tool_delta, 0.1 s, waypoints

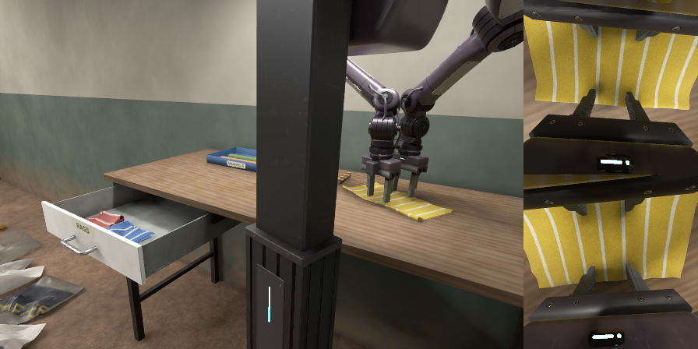R 456 329 940, -5 100 -2, -45 0 90, 55. L 363 329 894, 5 100 3, 44 0 -90, 55. Base. Camera 1202, 0 28 96, 100 0 0

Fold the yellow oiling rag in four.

R500499505501500501500 L500500504500499500499 B501500500
